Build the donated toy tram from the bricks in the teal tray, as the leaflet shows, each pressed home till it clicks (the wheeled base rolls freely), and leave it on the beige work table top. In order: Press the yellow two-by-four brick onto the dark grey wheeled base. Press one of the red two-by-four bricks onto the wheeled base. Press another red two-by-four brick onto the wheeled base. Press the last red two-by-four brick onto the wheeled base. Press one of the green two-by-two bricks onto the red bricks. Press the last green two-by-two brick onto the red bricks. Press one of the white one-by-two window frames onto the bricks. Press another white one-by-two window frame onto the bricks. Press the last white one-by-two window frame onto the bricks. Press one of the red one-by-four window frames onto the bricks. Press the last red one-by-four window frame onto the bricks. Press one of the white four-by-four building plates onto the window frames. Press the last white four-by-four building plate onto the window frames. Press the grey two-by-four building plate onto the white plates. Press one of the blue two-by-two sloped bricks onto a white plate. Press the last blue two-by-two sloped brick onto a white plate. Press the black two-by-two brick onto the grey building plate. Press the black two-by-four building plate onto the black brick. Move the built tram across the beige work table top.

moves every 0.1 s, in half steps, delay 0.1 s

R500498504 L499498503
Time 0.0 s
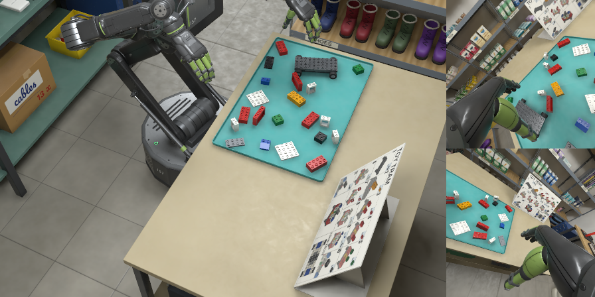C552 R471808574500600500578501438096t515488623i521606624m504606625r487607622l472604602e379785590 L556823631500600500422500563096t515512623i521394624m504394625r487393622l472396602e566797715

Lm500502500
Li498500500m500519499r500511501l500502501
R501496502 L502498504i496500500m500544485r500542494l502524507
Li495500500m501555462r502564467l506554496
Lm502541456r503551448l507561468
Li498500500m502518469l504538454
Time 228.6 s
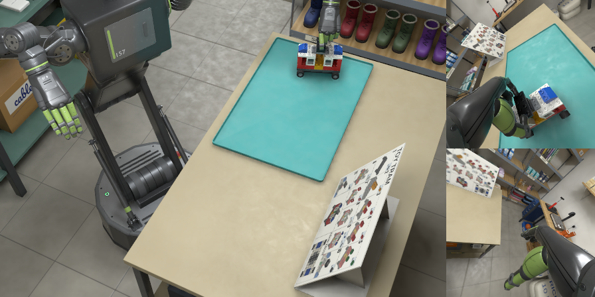C552 R393767488500600500559501419096t515488623i521606624m504606625r487607622l472604602e308744528 L579844640498600502514499599030t516484608i516423608m506455563r490458556l478458551e518776682

L499502503t502492498i501507499
L499504503t500498500i501503500
L498508501t499500500i500501499r500501500
L497510499
L499514498
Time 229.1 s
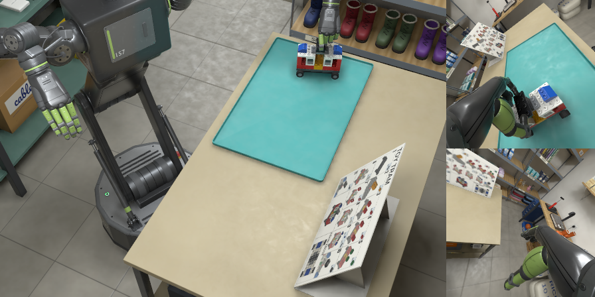C552 R392767488500600500559501419096t515488623i521606624m504606625r487607622l472604602e308744528 L579845640498600501514499599030t516484608i516422608m506455563r490458556l478458551e518776682

L499520498
L500524500
Li500501501
L499520498
Lt500500502i500502502
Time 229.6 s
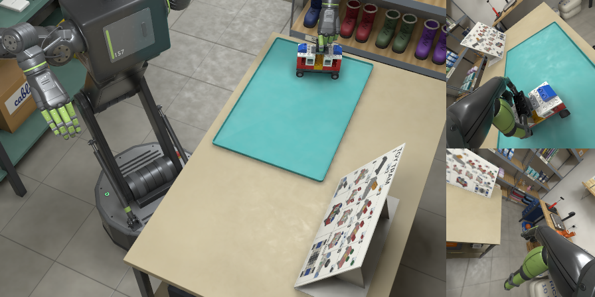C552 R392767488500600500559500419096t515488623i521606624m504606625r487607622l472604602e308744528 L579846640499600501514499599031t515484607i516422607m506455563r490458556l478458551e518777682

hold
Lt500503506i499500506
L500512500t500503507i499499508
L500504500i499497508
L501506502t499503505i499495506
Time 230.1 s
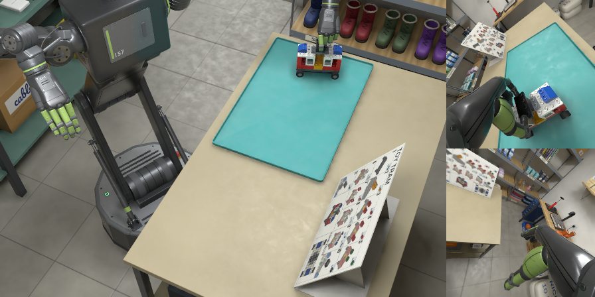C552 R392767488500600500559500419096t515488623i521606624m504606625r487607622l472604602e308744528 L578845640499600501513499599030t515485611i516424611m506455563r490458556l478458551e518776682

L503506501t498504503i499494504
L501504502i499493503
L500500500t499504501i500493502
L499478498i500493501
L499458498t502499498
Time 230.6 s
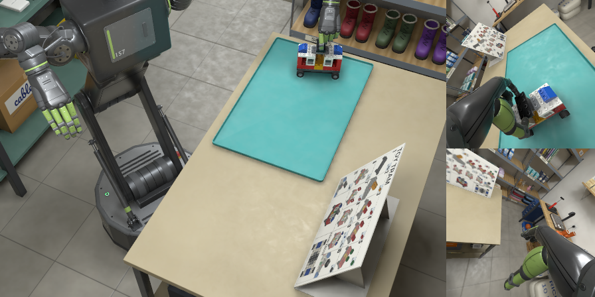C552 R393767488500600500559501419096t515488623i521606624m504606625r487607622l472604602e308744528 L579843640498600502514499599036t513488615i515419615m506455563r490458556l478458551e518776682

L497464499t502499497i500499498m500501503r500501502l500501502
L497484499i500502498m500501507r500501504l500501503
Li500502498m500502507l501502506
Lm500500506r500501506l501501504
Lt499501500m500500504r500500502l500501501
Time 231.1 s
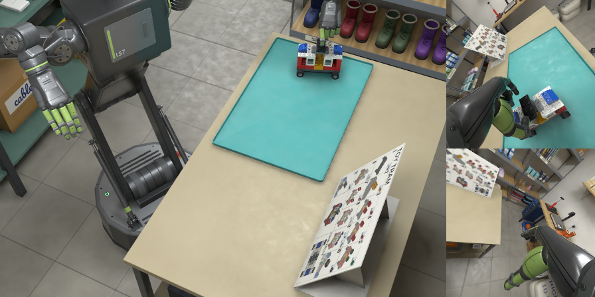C552 R393767488500600500559501419096t515488623i521606624m504606625r487607622l472604602e308744528 L579838640498600502514498599035t516487612i515418613m506457570r490459560l478460555e517775683

Lt500503503i500497504m500500507r500500501l500501500
Lt503509509i502489510m499498522
Lt501516511i503481510m499478543r500500502l501500501
Lt500520508i507482506m500445545l501500502
Li506491502m501446529r500500502
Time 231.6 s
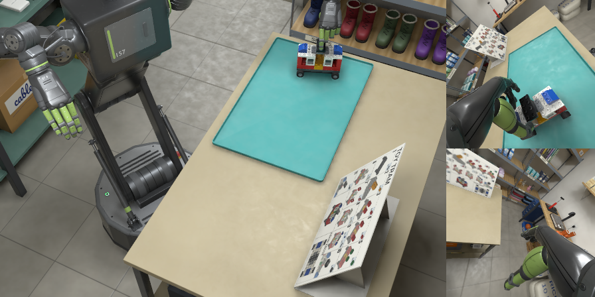C552 R393767488500600500559501419096t515488623i521606624m504606625r487607622l472604602e308744528 L579838640498600502514499599061t517500622i517402624m505447607r490460563l478461557e517775683

Lm501459509r500500502l500500502
Lt499503499i502499500m501482500r500500502l500500502
hold
hold
L497492499500488500500t500486501i501512501m500510500
